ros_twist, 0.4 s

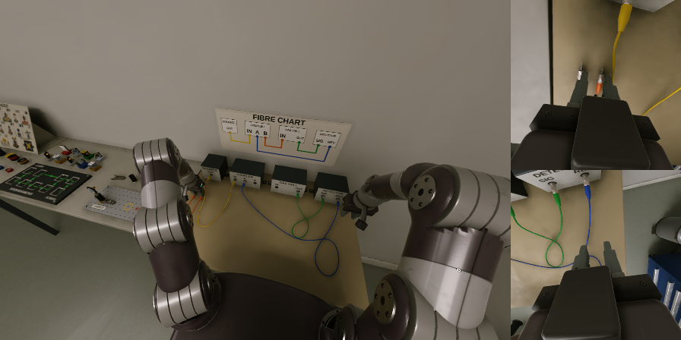R 452 -253 1011, 21 0 -98, -1 -100 0, 30. L 471 427 909, 22 1 -98, 0 -100 -1, 30. Base. Camera 22 20 1611, 69 17 -71, 24 -97 0

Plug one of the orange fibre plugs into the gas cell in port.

right_twist: {linear: {x: 0.000, y: -0.001, z: 0.000}, angular: {x: 0.00, y: 0.00, z: 0.00}}
right_gripper: {position: 0.030}
left_twist: {linear: {x: -0.017, y: -0.022, z: -0.027}, angular: {x: 0.00, y: 0.00, z: 0.00}}
left_gripper: {position: 0.030}
cmd_vel: {linear: {x: 0.000, y: 0.000}, angular: {z: 0.000}}
